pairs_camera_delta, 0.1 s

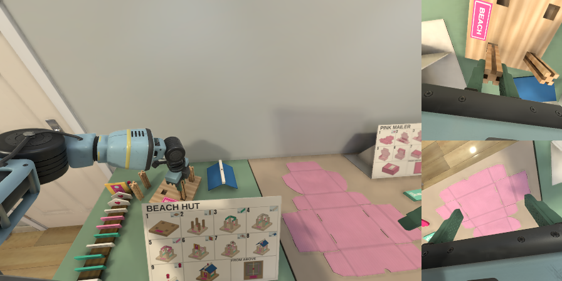R 489 183 301, 1 78 62, -100 -5 8, 110. L -130 195 616, 0 79 61, 28 -59 76, 25. Base. Head 5 38. Camera 662, 0 -79 -62

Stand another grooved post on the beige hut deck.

L: position x=-1 y=+3 z=+2 grip=-24
